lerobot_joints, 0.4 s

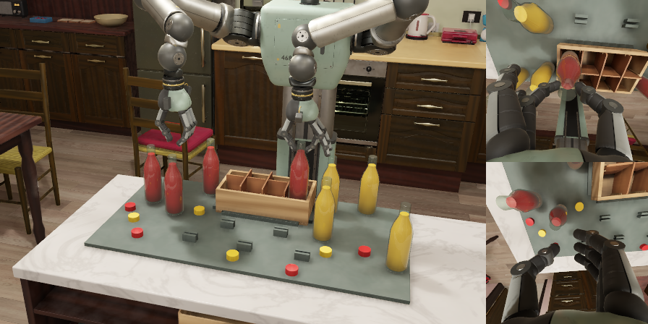R joints 122 45 -125 100 -76 20 53, 540 -301 271, -1 0 -100, 4 100 0, 22, tips 0 -21 144, 23 19 146, 0 19 146, -23 19 146. L joints 118 15 -115 113 -67 19 -86, 450 50 245, 1 5 -100, -3 -100 -5, 19, tips 0 20 144, 23 -78 145, 0 -17 146, -23 -78 145. Torso joints 852. Base. Camera 1870 228 824, -89 -22 -41, -25 97 1
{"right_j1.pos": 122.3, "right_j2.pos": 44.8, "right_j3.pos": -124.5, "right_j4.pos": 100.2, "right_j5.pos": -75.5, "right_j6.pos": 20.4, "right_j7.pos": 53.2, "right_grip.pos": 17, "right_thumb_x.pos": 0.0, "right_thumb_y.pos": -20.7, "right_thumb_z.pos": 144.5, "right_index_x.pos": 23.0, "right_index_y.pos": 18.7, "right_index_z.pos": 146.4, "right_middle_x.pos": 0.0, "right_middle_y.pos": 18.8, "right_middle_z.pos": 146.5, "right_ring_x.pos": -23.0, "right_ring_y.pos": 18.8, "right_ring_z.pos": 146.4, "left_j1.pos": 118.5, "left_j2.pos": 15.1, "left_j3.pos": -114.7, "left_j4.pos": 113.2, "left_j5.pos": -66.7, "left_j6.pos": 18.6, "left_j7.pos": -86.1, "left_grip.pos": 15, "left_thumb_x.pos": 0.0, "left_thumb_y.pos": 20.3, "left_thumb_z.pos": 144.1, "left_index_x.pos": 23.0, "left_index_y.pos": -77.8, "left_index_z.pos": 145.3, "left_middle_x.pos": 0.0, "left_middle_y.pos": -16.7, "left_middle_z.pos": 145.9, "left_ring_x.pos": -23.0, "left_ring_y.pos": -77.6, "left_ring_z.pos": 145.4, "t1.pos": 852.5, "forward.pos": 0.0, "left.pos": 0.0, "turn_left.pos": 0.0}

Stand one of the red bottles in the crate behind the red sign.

{"right_j1.pos": 122.4, "right_j2.pos": 44.8, "right_j3.pos": -124.5, "right_j4.pos": 100.4, "right_j5.pos": -75.5, "right_j6.pos": 20.3, "right_j7.pos": 53.3, "right_grip.pos": 17, "right_thumb_x.pos": 0.0, "right_thumb_y.pos": -20.4, "right_thumb_z.pos": 144.4, "right_index_x.pos": 23.0, "right_index_y.pos": 18.7, "right_index_z.pos": 146.4, "right_middle_x.pos": 0.0, "right_middle_y.pos": 18.7, "right_middle_z.pos": 146.4, "right_ring_x.pos": -23.0, "right_ring_y.pos": 18.7, "right_ring_z.pos": 146.3, "left_j1.pos": 114.4, "left_j2.pos": 13.8, "left_j3.pos": -117.9, "left_j4.pos": 112.9, "left_j5.pos": -63.7, "left_j6.pos": 13.4, "left_j7.pos": -85.5, "left_grip.pos": 3, "left_thumb_x.pos": 0.0, "left_thumb_y.pos": -9.5, "left_thumb_z.pos": 128.4, "left_index_x.pos": 23.0, "left_index_y.pos": -77.7, "left_index_z.pos": 145.3, "left_middle_x.pos": 0.0, "left_middle_y.pos": 26.5, "left_middle_z.pos": 117.9, "left_ring_x.pos": -23.0, "left_ring_y.pos": -77.6, "left_ring_z.pos": 145.4, "t1.pos": 853.0, "forward.pos": -0.2, "left.pos": -0.1, "turn_left.pos": 0.0}
